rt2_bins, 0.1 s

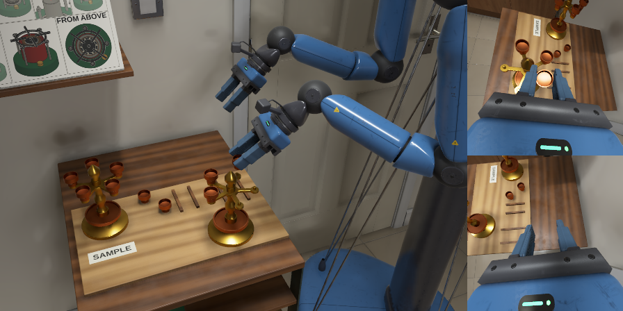R 503 -98 207, 65 28 -71, 48 -87 9, 45. L 448 158 203, 74 20 -64, 33 -94 8, 33. Base. Camera 391 1034 845, 6 -81 -59, -100 -8 0

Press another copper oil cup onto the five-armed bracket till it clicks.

0 128 128 128 128 128 128 133 120 136 123 131 135 132 255 128 128 128
